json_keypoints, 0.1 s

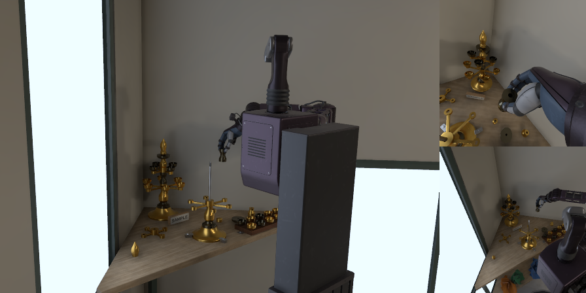R 522 -249 317, 11 35 -93, 95 -30 0, 23, tips 12 21 104, 20 57 105, 5 57 105, -8 36 47, -19 35 42. Base. Camera -804 1033 704, 71 -68 -20, -69 -73 2
{"arm": {"points": [508.1, -291.8, 428.1, 501.0, -242.8, 316.7, 542.5, -256.0, 316.7], "thumb": [12.5, 20.9, 104.1], "index": [19.8, 57.2, 105.2], "middle": [5.2, 56.7, 105.2], "ring": [-8.4, 35.6, 47.3], "little": [-18.6, 35.4, 42.5]}, "base": [0.0, 0.0, 0.000]}

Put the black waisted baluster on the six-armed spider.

{"arm": {"points": [500.8, -263.5, 455.6, 492.1, -217.4, 344.2, 520.8, -221.0, 344.3], "thumb": [14.6, 38.0, 99.2], "index": [18.2, 46.7, 102.4], "middle": [5.1, 48.5, 101.7], "ring": [-8.4, 35.7, 47.3], "little": [-18.3, 35.4, 42.4]}, "base": [0.0, 0.2, 0.000]}
